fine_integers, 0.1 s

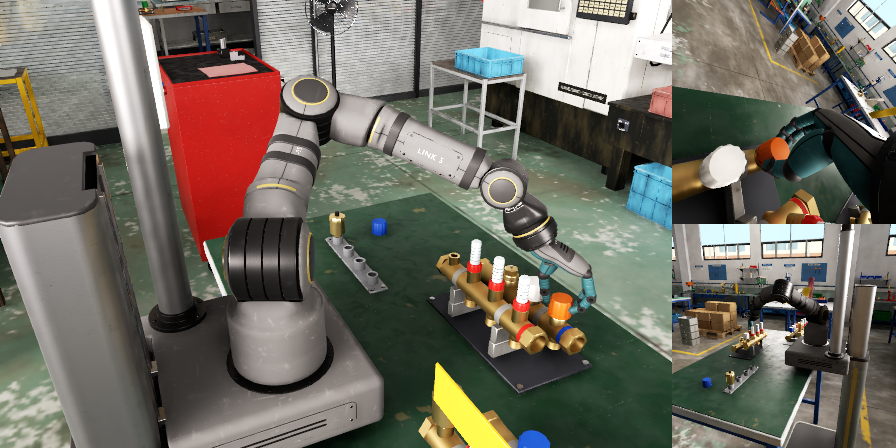R 499 -61 104, 0 1 -100, 64 -77 -1, 27, tips 16 19 104, 20 59 105, 6 57 105. Base. Camera -75 -594 620, 32 83 -46, 93 -37 -4
49937,-6050,10365,-29428,-10614,-116,2691,1585,1863,10446,2011,5892,10546,575,5736,10509,0,0,0

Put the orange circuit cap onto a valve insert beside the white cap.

49852,-5955,10315,-31349,-1522,76,1210,1641,4243,9724,1811,4314,10091,524,4578,10123,-9,-7,0
